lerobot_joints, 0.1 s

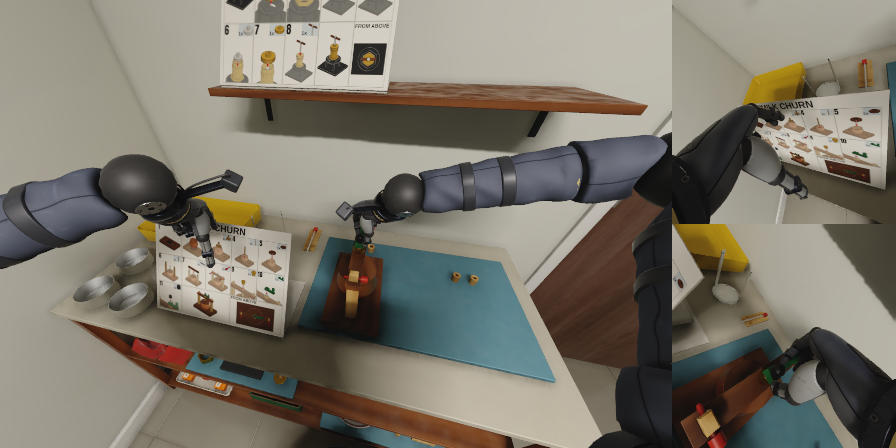R joints 120 42 -124 116 64 -53 76, 553 -146 257, 5 1 -100, 99 16 5, 15, tips 15 25 124, 16 68 125, 7 43 71, -10 41 61, -22 39 55. L joints 98 51 -83 119 64 -94 81, 521 200 316, 0 0 -100, -96 -26 0, 96, tips 15 13 123, 24 -106 124, 6 -106 125, -10 -40 66, -21 -39 59. Torso joints 705. Base. Camera 135 -13 648, 77 -12 -63, -15 -99 0
{"right_j1.pos": 120.4, "right_j2.pos": 42.2, "right_j3.pos": -123.6, "right_j4.pos": 115.5, "right_j5.pos": 64.1, "right_j6.pos": -52.5, "right_j7.pos": 75.7, "right_grip.pos": 16, "right_thumb_x.pos": 15.1, "right_thumb_y.pos": 25.3, "right_thumb_z.pos": 124.4, "right_index_x.pos": 15.6, "right_index_y.pos": 68.2, "right_index_z.pos": 125.4, "right_middle_x.pos": 6.7, "right_middle_y.pos": 43.1, "right_middle_z.pos": 71.3, "right_ring_x.pos": -9.8, "right_ring_y.pos": 40.5, "right_ring_z.pos": 61.0, "right_little_x.pos": -21.5, "right_little_y.pos": 38.9, "right_little_z.pos": 55.4, "left_j1.pos": 98.3, "left_j2.pos": 50.8, "left_j3.pos": -83.3, "left_j4.pos": 119.2, "left_j5.pos": 64.3, "left_j6.pos": -93.8, "left_j7.pos": 80.9, "left_grip.pos": 100, "left_thumb_x.pos": 14.8, "left_thumb_y.pos": 12.7, "left_thumb_z.pos": 122.8, "left_index_x.pos": 23.9, "left_index_y.pos": -106.1, "left_index_z.pos": 124.0, "left_middle_x.pos": 6.5, "left_middle_y.pos": -106.2, "left_middle_z.pos": 125.3, "left_ring_x.pos": -9.9, "left_ring_y.pos": -40.2, "left_ring_z.pos": 66.0, "left_little_x.pos": -21.4, "left_little_y.pos": -38.7, "left_little_z.pos": 59.4, "t1.pos": 705.3, "forward.pos": 0.0, "left.pos": 0.0, "turn_left.pos": 0.0}

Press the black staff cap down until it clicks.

{"right_j1.pos": 120.4, "right_j2.pos": 42.2, "right_j3.pos": -123.6, "right_j4.pos": 115.5, "right_j5.pos": 64.1, "right_j6.pos": -52.5, "right_j7.pos": 75.7, "right_grip.pos": 16, "right_thumb_x.pos": 15.3, "right_thumb_y.pos": 24.9, "right_thumb_z.pos": 124.5, "right_index_x.pos": 15.4, "right_index_y.pos": 67.2, "right_index_z.pos": 125.5, "right_middle_x.pos": 5.8, "right_middle_y.pos": 43.7, "right_middle_z.pos": 74.1, "right_ring_x.pos": -9.9, "right_ring_y.pos": 40.6, "right_ring_z.pos": 64.1, "right_little_x.pos": -20.8, "right_little_y.pos": 39.0, "right_little_z.pos": 58.6, "left_j1.pos": 98.3, "left_j2.pos": 50.7, "left_j3.pos": -83.3, "left_j4.pos": 119.2, "left_j5.pos": 64.3, "left_j6.pos": -93.8, "left_j7.pos": 80.9, "left_grip.pos": 100, "left_thumb_x.pos": 14.9, "left_thumb_y.pos": 12.6, "left_thumb_z.pos": 122.8, "left_index_x.pos": 23.8, "left_index_y.pos": -105.4, "left_index_z.pos": 123.9, "left_middle_x.pos": 6.4, "left_middle_y.pos": -106.4, "left_middle_z.pos": 125.3, "left_ring_x.pos": -9.8, "left_ring_y.pos": -40.4, "left_ring_z.pos": 66.5, "left_little_x.pos": -21.2, "left_little_y.pos": -38.6, "left_little_z.pos": 59.3, "t1.pos": 705.3, "forward.pos": 0.0, "left.pos": 0.0, "turn_left.pos": 0.0}
